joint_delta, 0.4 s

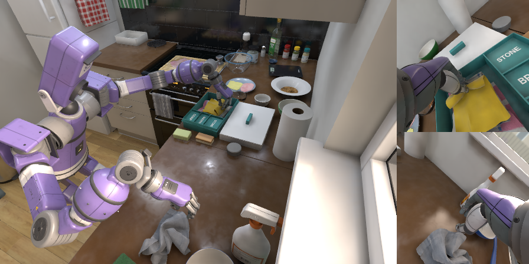R joints 104 40 -44 92 52 -89 30, 641 -210 133, 9 1 -100, 99 9 9, 29, tips 15 25 125, 21 69 125, 4 69 125, -13 69 122. L joints 105 56 -50 60 76 -78 -14, 621 446 55, -10 3 -99, -97 21 10, 0, tips 16 -39 126, 22 -52 126, 7 -50 126, -13 -47 122. Torso joints 369. Base. Camera 815 -534 754, -25 71 -66, 96 29 -5

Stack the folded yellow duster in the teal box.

Rt500499500i500501500m500501501r500500500 L494498503498501512498500t504456476i496527487m498513492r500500500 B500500500
